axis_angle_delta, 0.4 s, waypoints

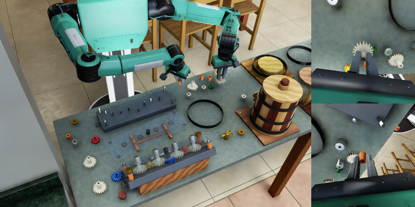R 369 273 83, -21 23 -95, -72 -69 -1, 16. L 389 480 87, 1 0 -100, 0 -100 0, 14. Base. Camera 1423 -74 1092, -67 14 -73, 21 98 -1

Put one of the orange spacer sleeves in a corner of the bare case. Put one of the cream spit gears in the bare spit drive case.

right position: 7.3 -12.2 1.5; rotation: -0.02 0.02 1.00 14.0; gripper: 0.0
left position: 1.9 -13.6 1.7; rotation: -0.51 0.54 -0.67 0.6; gripper: 0.0
base: 0.0 0.0 0.0
